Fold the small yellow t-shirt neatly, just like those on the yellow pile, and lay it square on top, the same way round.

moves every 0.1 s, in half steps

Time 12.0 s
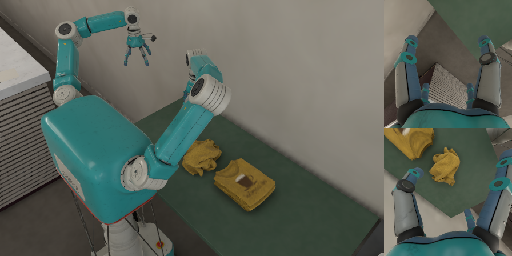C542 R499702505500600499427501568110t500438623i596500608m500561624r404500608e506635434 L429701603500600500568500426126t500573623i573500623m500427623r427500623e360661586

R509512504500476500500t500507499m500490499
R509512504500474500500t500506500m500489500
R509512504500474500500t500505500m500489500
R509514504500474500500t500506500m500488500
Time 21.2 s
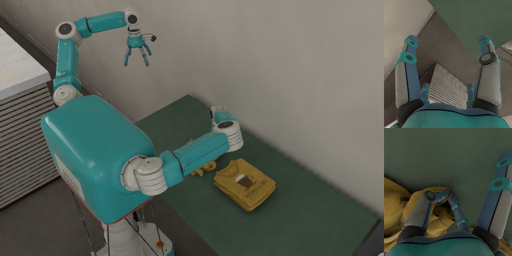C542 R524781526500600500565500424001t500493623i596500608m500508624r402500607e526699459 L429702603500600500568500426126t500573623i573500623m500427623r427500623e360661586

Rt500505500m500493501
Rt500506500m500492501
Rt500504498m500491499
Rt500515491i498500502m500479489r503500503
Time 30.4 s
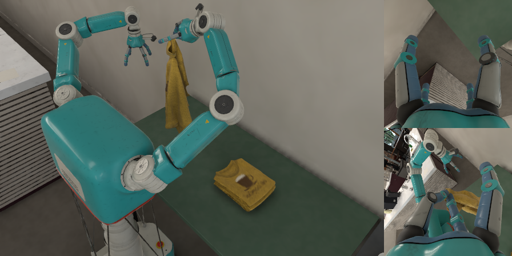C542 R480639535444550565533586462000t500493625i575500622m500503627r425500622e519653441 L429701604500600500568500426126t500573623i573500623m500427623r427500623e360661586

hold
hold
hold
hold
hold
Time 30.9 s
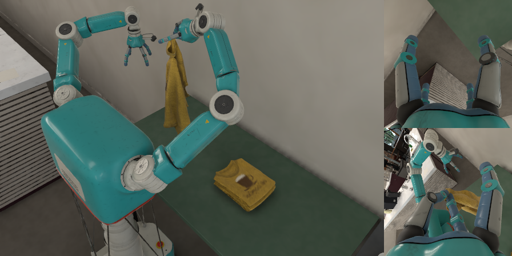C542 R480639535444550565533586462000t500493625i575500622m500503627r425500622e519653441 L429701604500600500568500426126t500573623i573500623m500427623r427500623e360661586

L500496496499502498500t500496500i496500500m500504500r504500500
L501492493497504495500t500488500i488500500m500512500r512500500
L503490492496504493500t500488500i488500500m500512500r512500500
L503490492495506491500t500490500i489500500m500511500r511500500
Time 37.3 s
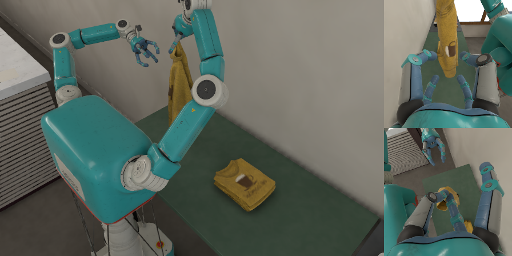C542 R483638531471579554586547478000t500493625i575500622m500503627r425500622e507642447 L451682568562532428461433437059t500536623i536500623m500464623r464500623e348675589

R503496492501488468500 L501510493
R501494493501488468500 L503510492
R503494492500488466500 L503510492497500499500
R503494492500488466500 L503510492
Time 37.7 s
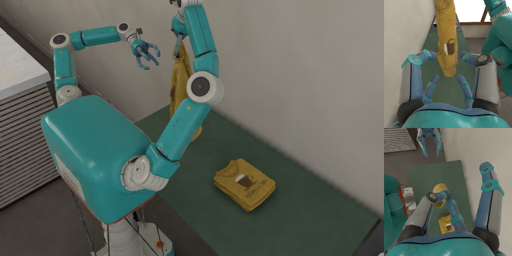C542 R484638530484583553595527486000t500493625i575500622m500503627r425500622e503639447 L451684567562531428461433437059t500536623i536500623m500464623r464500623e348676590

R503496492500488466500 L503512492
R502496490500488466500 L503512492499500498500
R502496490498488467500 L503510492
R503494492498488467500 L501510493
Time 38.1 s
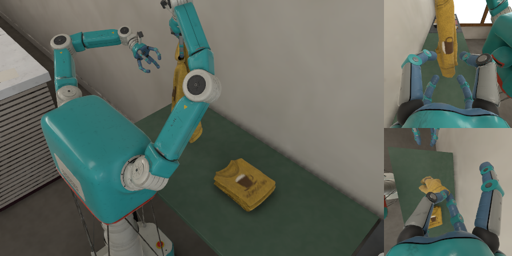C542 R486637528503585552600498497000t500493624i575500622m500502626r425500622e500636446 L452687565563529428460432438059t500536623i536500623m500464623r464500623e348678590

R503498494499488469500 L501510493
R503496492501488468500 L503510494499500498500
R502494490501488468500 L503510492
R500496491500488470500 L501510493
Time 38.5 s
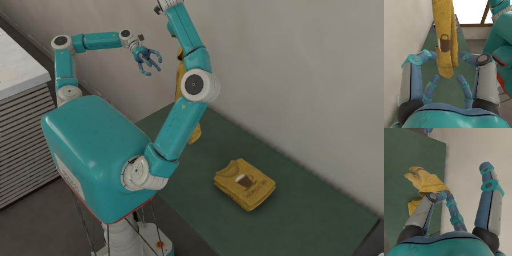C542 R487637527517583553597477505000t500494624i575500622m500502626r425500622e499634443 L453690564563528428460432439059t500536623i536500623m500464623r464500623e348679591

R501498493499488473500 L501510493
R503496494499490473500 L503510494497500499500
R503496494501490472500 L503508494
R501496493499490473500 L501506493
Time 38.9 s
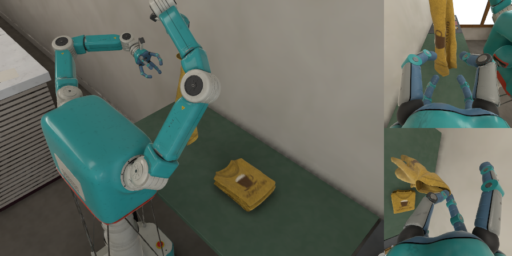C542 R488637526531577556588455514000t500494624i575500622m500502626r425500622e499633441 L454693562563527427459432439059t500536623i536500623m500464623r464500623e349680591

R501496493499490476500 L502506495
R502496495500492478500 L502506495
R502498495500492479500 L502506495499500498500
R501498493501492481500 L500506496
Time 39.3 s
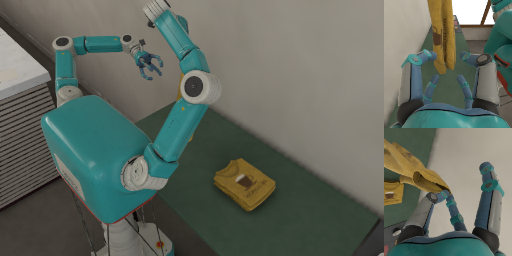C542 R489637525540571558578440520000t500494624i575500622m500502626r425500622e500632439 L454695562563527427459432440059t500536623i536500623m500464623r464500623e349681591

R500496496501494484500 L500504496
R500496496499494485500 L502502495
R501498497500496487500 L501502497
R500498496501496488500 L499502498
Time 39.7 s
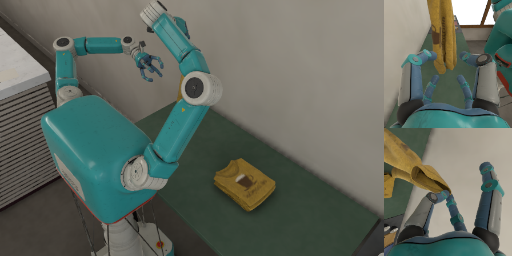C542 R489637524545566560569432523000t500494624i575500622m500502626r425500622e500632437 L455696561563526427459432440059t500536623i536500623m500464623r464500623e349681591

R500496496502496490500 L498502496
R500496496501498493500
R499498498500498496500 L501500497
hold
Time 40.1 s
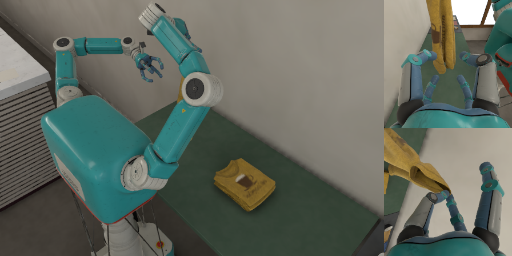C542 R490637524548563561565428524000t500494624i575500622m500502626r425500622e501632436 L455697560563526427459432440059t500536623i536500623m500464623r464500623e349681592

R499496498
hold
hold
hold
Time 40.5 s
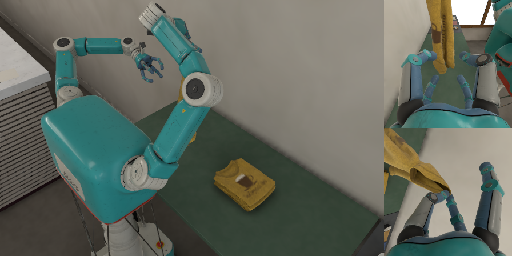C542 R490636524548563561565428524000t500494624i575500622m500502626r425500622e501632436 L455697560563526427459432440059t500536623i536500623m500464623r464500623e349682592

hold
hold
hold
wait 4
R497498499503502501500
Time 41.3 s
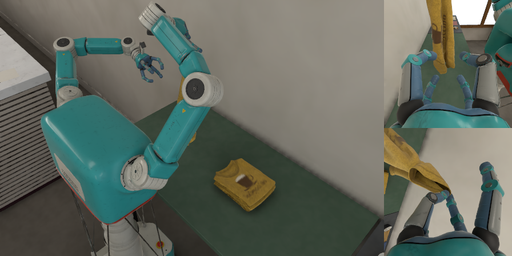C542 R490637524548563561565428524000t500494624i575500622m500502626r425500622e501632436 L455697560563526427459432440059t500536623i536500623m500464623r464500623e349682592

R499498498504504503500
R499496498505506504500
R499496498505506504500
R499498498505506506500
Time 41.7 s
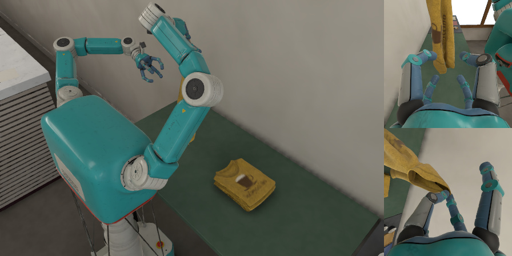C542 R490636524548562562568429519000t500494624i575500622m500503626r425500622e501632436 L455697560563526427459432440059t500536623i536500623m500464623r464500623e349682592

R499498498506508508500
R499498498506510508500
R499496498507510510500
R499496498507512510500
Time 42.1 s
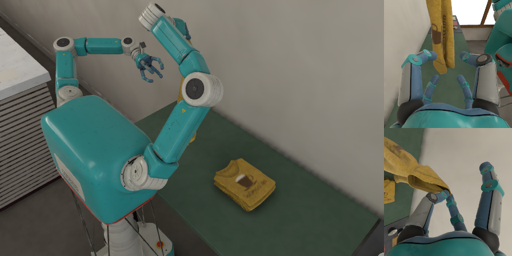C542 R490636524548563561574433510000t500494624i575500622m500503626r425500622e501632436 L455697560563526427459432440059t500536623i536500623m500464623r464500623e349682592

R499498498508512511500e495496496
R499498498510512511500
R499496498511514512500
R499496498512516514500
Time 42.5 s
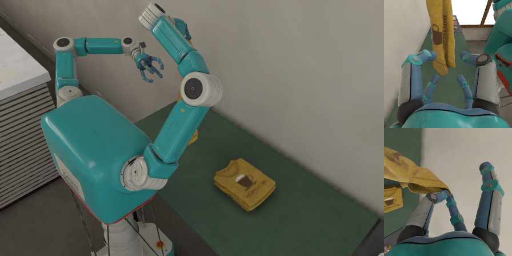C542 R490636524549563561580440497000t500494624i575500622m500503626r425500622e500631435 L455697560563526427459432440059t500536623i536500623m500464623r464500623e349682592

R500498500512516514500
R500498500512516514500
R499496498513518516500
R501496497514518518500
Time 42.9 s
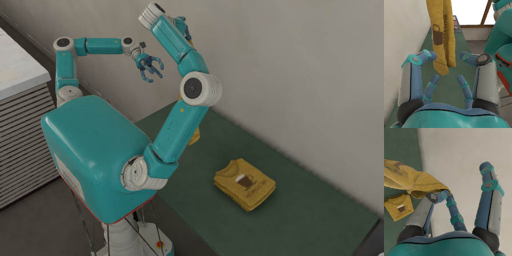C542 R490636524549563560585451481000t500494624i575500622m500503626r425500622e499631435 L455697560563526427459432440059t500536623i536500623m500464623r464500623e349682592

R499498498514518518500
R501498497516520517500
R499496498516520517500
R499496498514520518500
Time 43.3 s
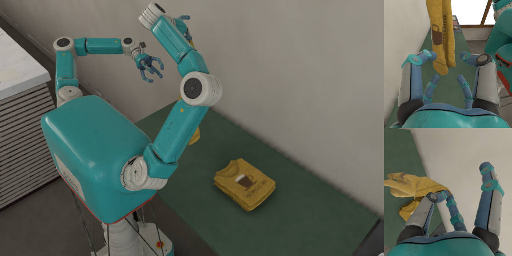C542 R491636524550563560587466463000t500494624i575500622m500503626r425500622e499631435 L455697560563526427459432440059t500536623i536500623m500464623r464500623e349682592

R499498498514522518500
R500498500516522518500
R500496500516522518500
R501496497515522519500
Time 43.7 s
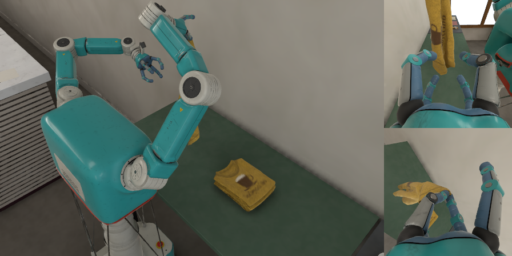C542 R491637524551563558582483446000t500494624i575500622m500503627r425500622e499631436 L455697560563526427459432440059t500536623i536500623m500464623r464500623e349682592

R501498497516522521500
R499498498517522520500
R501498497516522518500
R501496497516522518500
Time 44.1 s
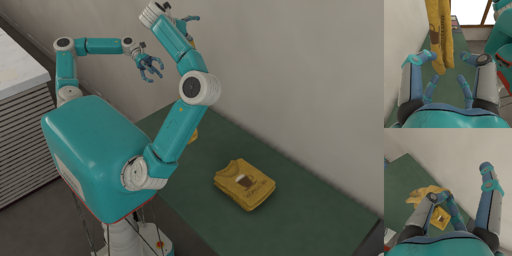C542 R492637524551564558573503432000t500495624i575500622m500503627r425500622e499631436 L455697560563526427459432440059t500536623i536500623m500464623r464500623e349682592

R499496498516522518500
R499498498518520518500
R500498500518520518500
R502496499516522518500
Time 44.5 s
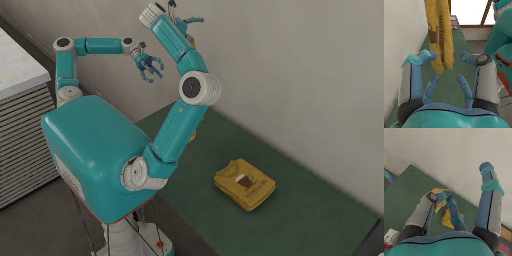C542 R492637524552563558559522423000t500495624i575500622m500503627r425500622e499631436 L455697560563527427459432440059t500536623i536500623m500464623r464500623e349682592

R499496498516522518500e494496497
R499496498516520518500
R501498497516520517500
R501498497516520517500
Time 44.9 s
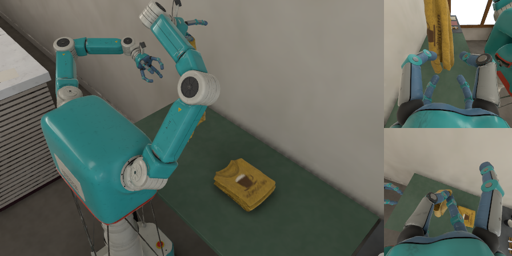C542 R492637524552563557542539418000t500495624i575500622m500503627r425500622e498630435 L455697560563527427459432440059t500536623i536500623m500464623r464500623e349682592

R499498498516518517500
R499496498515518515500
R499496498515518515500
R499498498513516516500
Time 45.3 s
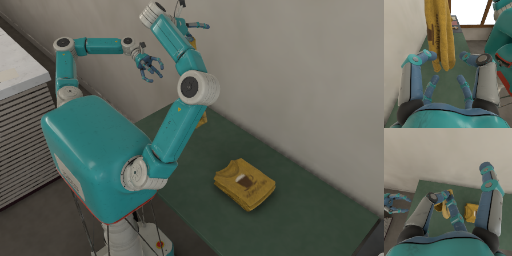C542 R493637524553563557526552418000t500495624i575500622m500503627r425500622e498630435 L455697560563526427459432440059t500536623i536500623m500464623r464500623e349682592

R500498500512516514500
R502496499513516511500
R499496498513514511500
R499496498511512512500
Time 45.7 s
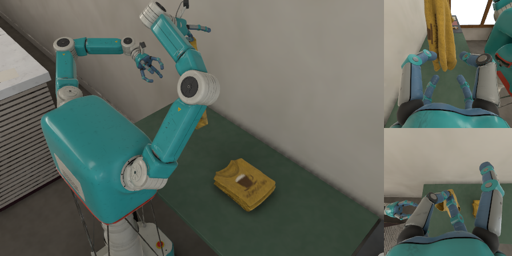C542 R493636524553563557513560421000t500495624i575500622m500503627r425500622e498630435 L455697560563526427459432440059t500536623i536500623m500464623r464500623e349682592

R499498498508512511500
R499498498509512509500
R499498498509512509500
R499496498507510510500
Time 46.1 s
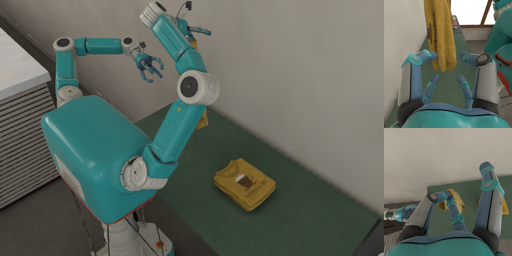C542 R493637524553564556499566425000t500495624i575500622m500503627r425500622e498630435 L455697560563526427459432440059t500536623i536500623m500464623r464500623e349682592

R499496498506508508500
R499496498505506506500
R499496498505506504500
R499496498505506504500
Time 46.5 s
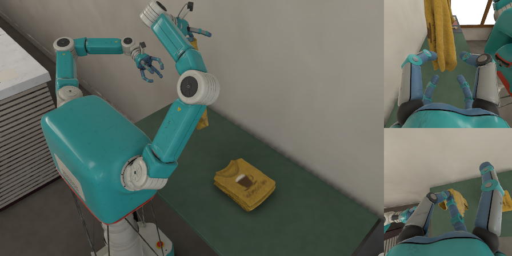C542 R493636524553564556493569428000t500495624i575500622m500503627r425500622e497630435 L455697560563526427459432440059t500536623i536500623m500464623r464500623e349682592

R497498499504504503500
R499498498504502503500
hold
hold
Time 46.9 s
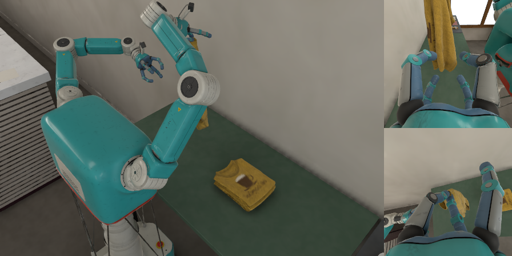C542 R493637524553564556490570429000t500495624i575500622m500503627r425500622e498630435 L455697560563526427459432440059t500536623i536500623m500464623r464500623e349682592

hold
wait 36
R499498498500502500500 L499498498t500496500i495500500m500505500r505500500
R502498499 L500498496t500495500
R504498500500502500500 L504500491499498498500t500495500i495500500m500505500r505500500
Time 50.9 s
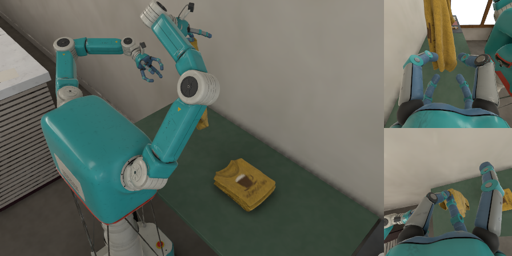C542 R494637524553564556490570429000t500495624i575500622m500503627r425500622e498630435 L455697560563526427459432440053t500533623i533500623m500467623r467500623e349682592

R508498498500504500500 L507502487t500499500e502494499
R510500497500506500500 L507504483500498500500t500493498i490500497m500510497r510500497
R512500498500506500500 L509504479500496500500t500498500i498500500m500502500r502500500
R517502498500506500500 L512506476500494500500t500494499i492500498m500508498r508500498
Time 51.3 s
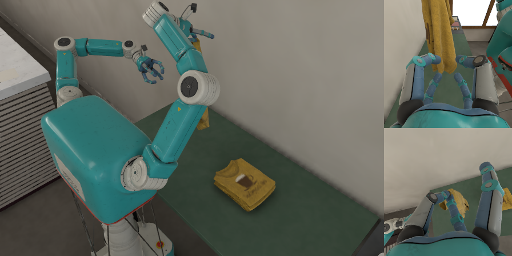C542 R497637524555564553487570430000t500495624i575500622m500503627r425500622e498630436 L457698556565526429460432439042t500528622i527500622m500473622r473500622e350681592

R520502499500508500500 L515508472499494498500t500501501i503500501m500497501r497500501
R521502498500510500500 L517508468499494498500
R522502500500510500500 L518510466500494500500m500496501r496500501
R524504499502510499500 L521512462500494500500
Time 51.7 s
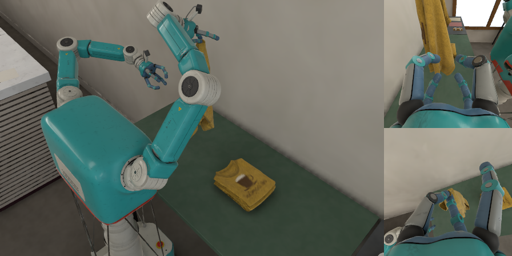C542 R502638524559564549482570431000t500495624i575500622m500503627r425500622e498631436 L462701549569525432463432437044t500529623i529500623m500471623r471500623e353682592

R528504497502510499500 L521512459499492498500
R530504498500510500500 L522512457499492498500
R529504498500512500500e501498502 L524514456499492498500
R529504498500512500500 L526514455499490498500
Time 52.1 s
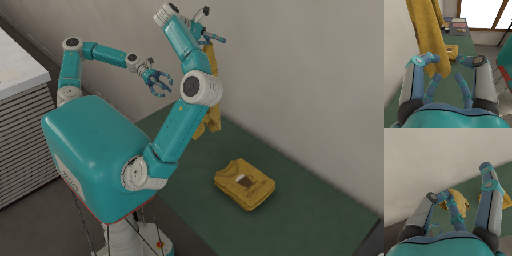C542 R509640523563564544476570433000t500495624i575500622m500503627r425500622e500632437 L467705540573524436466431436044t500529623i529500623m500471623r471500623e358683594

R529502498500512500500 L527514452499490498500
R530504498500512500500 L527516452499490498500
R529504498500512500500 L528516454499490498500
R529504498500512500500 L529516456499488498500
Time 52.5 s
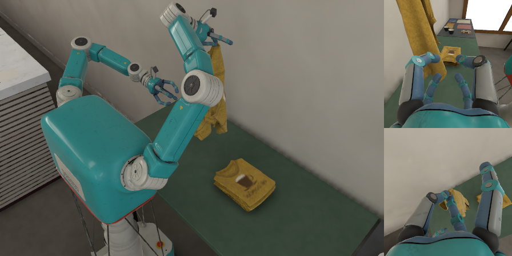C542 R515641523566564539471570435000t500495624i575500622m500503627r425500622e500632438 L473708532577523441470431434044t500529623i529500623m500471623r471500623e368682594

R526504498502510499500 L527516456500488500500
R526502498502510499500 L528516458500488500500
R524502499500510500500 L530514462499488498500
R522502500500510500500 L528514467497488499500
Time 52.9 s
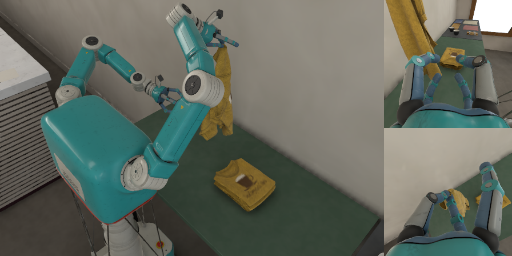C542 R522643523569564533465570438000t500495624i575500622m500503627r425500622e501633439 L481713522583522449476431432044t500529623i529500623m500471623r471500623e380681593

R520502499500508500500 L528514472497488499500e551514494
R515500499500506500500 L529512473499482498500
R512500498500506500500 L528512476499478498500
R512500498500506500500 L525510475501476497500
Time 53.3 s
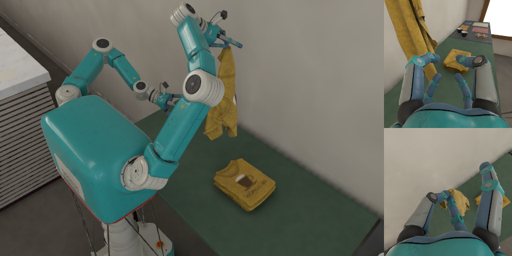C542 R525644523571564530462570440000t500495624i575500622m500503627r425500622e501634440 L487716517590520461485431430044t500529623i529500623m500471623r471500623e393682590

R510500497 L525512478500474500500
R505500497500502500500 L525512478500474500500
L525510478499476498500
L524508481501476497500
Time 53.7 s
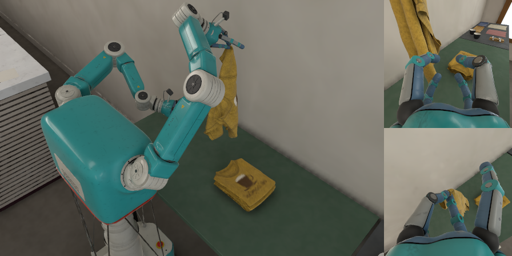C542 R527644523571564529461570440000t500495624i575500622m500503627r425500622e502635441 L493719514595520476496431428044t500529623i529500623m500471623r471500623e406684584

R497496499 L522508482500476500500
R499496498 L522510482500476500500
L520508483499478498500
L518508484499478498500
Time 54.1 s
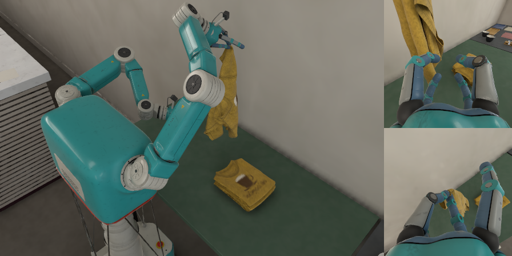C542 R527644523571564529461570440000t500495624i575500622m500503627r425500622e502635441 L498721510598519495510431429044t500529623i529500623m500471623r471500623e419687577

L517506484500478500500
L515506485502480499500
L514506488501480497500
L513506491500480500500
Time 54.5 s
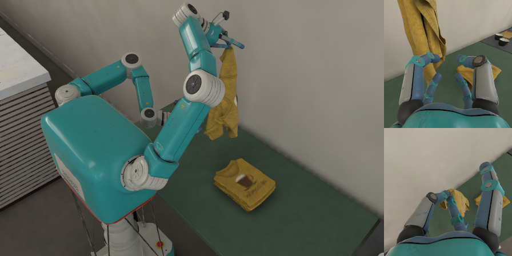C542 R527644523571564529461570440000t500495624i575500622m500503627r425500622e502635441 L502724508598518511521431431044t500529623i529500623m500471623r471500623e428690568

L511504492500482500500
L510502493500484500500
L508502494499484498500
L506500495499486498500
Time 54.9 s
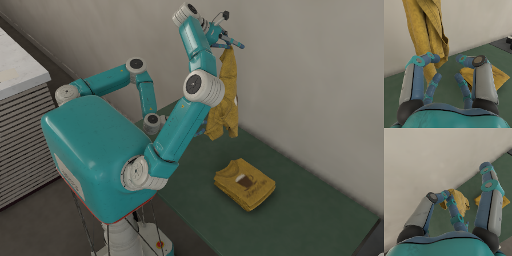C542 R527644523571564529461570440000t500495624i575500622m500503627r425500622e502635441 L504725507596518523529430434044t500529623i529500623m500471623r471500623e433692561

L506502495500488500500
L504500495500488500500
L503500496500490500500
L503500496500492500500
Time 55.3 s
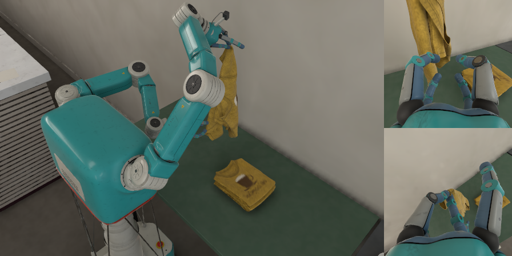C542 R527644523571564529461570440000t500495624i575500622m500503627r425500622e502635441 L506725507594518530534430437044t500529623i529500623m500471623r471500623e436694557

L501500497500492500500
L502498499502492499500
hold
L499498498500498500500
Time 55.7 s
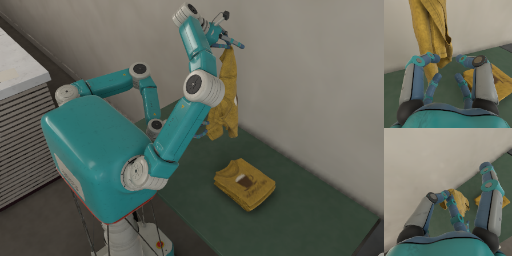C542 R527644523571564529461570440000t500495624i575500622m500503627r425500622e502635441 L506725507592518534536431438044t500529623i529500623m500471623r471500623e438695554

hold
L499498498
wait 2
L502498499499498498500t500496500i496500500m500504500r504500500
L504500500501498497500t500495500
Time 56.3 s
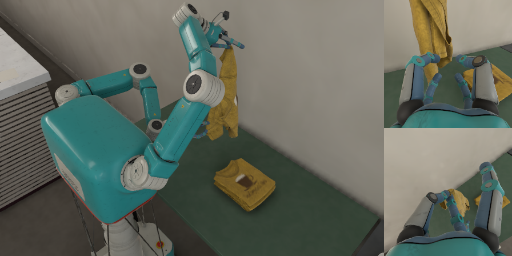C542 R527644523571564529461570440000t500495624i575500622m500503627r425500622e502635441 L506726507592518535537430439043t500528623i529500623m500472623r472500623e438695554

L509502500t500495500i495500500m500505500r505500500
L513504502503498496500t500496500i495500500m500505500r505500500
L517508502502496495500t500497499i495500499m500505499r505500499
L520508503502496495500t500490496i486500494m500514494r514500494
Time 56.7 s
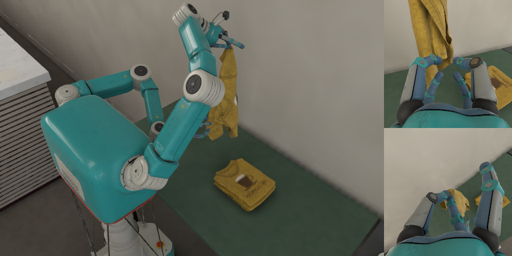C542 R527644523571564529461570440000t500495624i575500622m500503627r425500622e502635441 L509727507592515537536430438033t500523623i523500623m500477623r477500623e439696552

L522508502502498495500t500497499i496500499m500504499r504500499
L520508503502498495500t500494498i492500497m500508497r508500497
L517508502503496496500t500505502i506500503m500494503r494500503
L516506501503496496500
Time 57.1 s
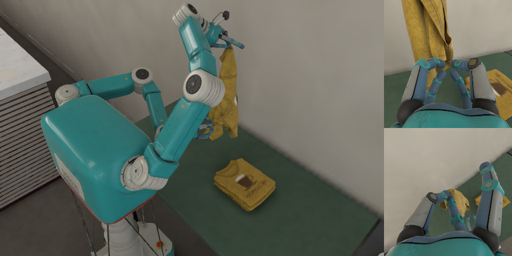C542 R527644523571564529461570440000t500495624i575500622m500503627r425500622e502635441 L514729508591511539535430438018t500516621i515500620m500485620r485500620e440699550

L512504501t500505502
L505502502501500497500
hold
L499498498
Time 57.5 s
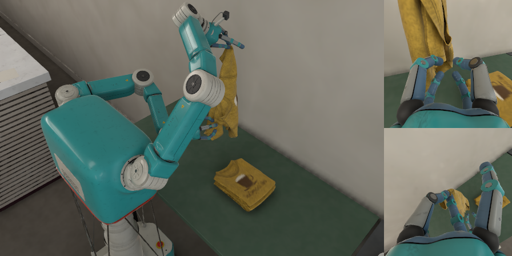C542 R527644523571564529461570440000t500495624i575500622m500503627r425500622e502635441 L516730509591509540534430438029t500522623i521500623m500479623r479500623e440700549

hold
L499496498
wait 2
L500496500
L503496501
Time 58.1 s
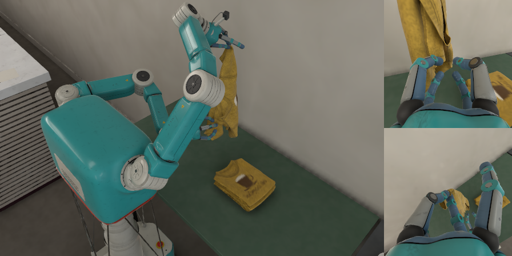C542 R527644523571564529461570440000t500495624i575500622m500503627r425500622e502635441 L516730509591509540534430438030t500522623i521500623m500479623r479500623e440700549

L507494501
L510494502
L513492502
L515492503
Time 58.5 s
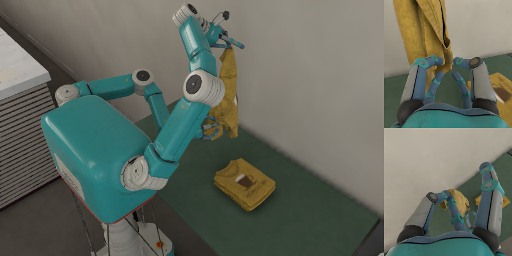C542 R527644523571564529461570440000t500495624i575500622m500503627r425500622e502635441 L518729509591509540534430438030t500522623i521500623m500479623r479500623e440699548

L516492505
L518490504
L518490504
L515490503
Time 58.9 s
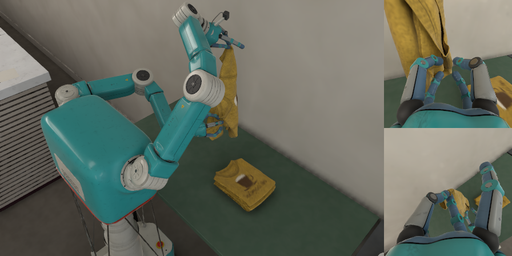C542 R527644523571564529461570440000t500495624i575500622m500503627r425500622e502635441 L522728510591509540534430438030t500522623i521500623m500479623r479500623e441698548

L513490502
L511492503
L507494501
L504494500
